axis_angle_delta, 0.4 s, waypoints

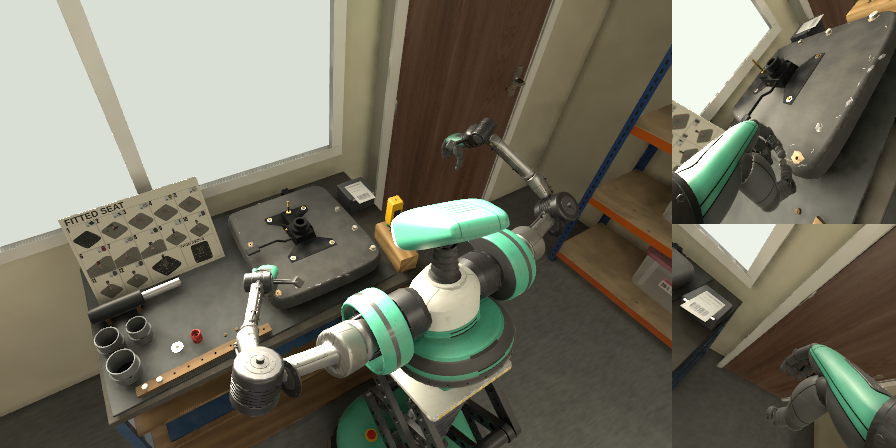R 496 -418 1053, 2 -14 -99, 99 -13 4, 55, tips 15 12 125, 21 82 126, 4 82 126, -13 83 122, -28 85 109. L 444 313 860, 4 0 -100, -87 50 -3, 4, tips 18 -32 107, 18 -59 109, 7 -45 63, -10 -42 56, -22 -41 51. Base. Camera -296 558 1914, 60 -38 -71, -52 -85 2

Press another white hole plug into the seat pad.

right position: 0.0 0.0 0.0; gripper: 5.6; thumb: 0.0 0.0 0.0; index: 0.0 0.0 0.0; middle: 0.0 0.0 0.0; ring: 0.0 0.0 0.0; little: 0.0 0.0 0.0
left position: 0.3 -1.5 -0.2; rotation: -0.60 -0.55 0.58 0.9; gripper: 0.0; thumb: 0.0 -0.6 -0.4; index: 0.1 0.8 -0.4; middle: 0.0 0.0 0.0; ring: 0.0 0.0 0.0; little: 0.0 0.0 0.0
base: 0.0 0.0 0.0
